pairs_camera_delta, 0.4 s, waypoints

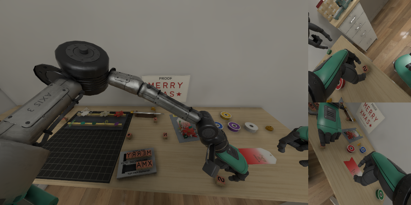R 434 165 320, 4 81 58, -47 -50 73, 18, tips 15 24 124, 16 70 126, 6 44 74, -10 40 66, -22 39 60. L 235 247 351, 3 81 58, -93 -20 32, 22, tips 15 -21 124, 16 -72 126, 6 -44 74, -10 -40 66, -21 -39 59. Base. Head 17 29. Camera 471, -4 -82 -57

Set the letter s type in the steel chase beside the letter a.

R: position x=+0 y=+0 z=+0 rotation rx=-0.1 ry=+0.3 rz=+0.2 grip=+1 thumb thumb_x=+0 thumb_y=+0 thumb_z=+0 index index_x=+0 index_y=-1 index_z=+0 middle middle_x=+0 middle_y=+0 middle_z=+0 ring ring_x=+0 ring_y=+0 ring_z=+0 little little_x=+0 little_y=+0 little_z=+0 | L: position x=+6 y=+2 z=+0 rotation rx=+0.0 ry=-0.1 rz=-0.5 grip=+1 thumb thumb_x=+0 thumb_y=+0 thumb_z=+0 index index_x=+0 index_y=+0 index_z=+0 middle middle_x=+0 middle_y=+0 middle_z=+0 ring ring_x=+0 ring_y=+0 ring_z=-1 little little_x=+0 little_y=+0 little_z=+0 | base forward=+0 left=+0 turn_left=+0.0
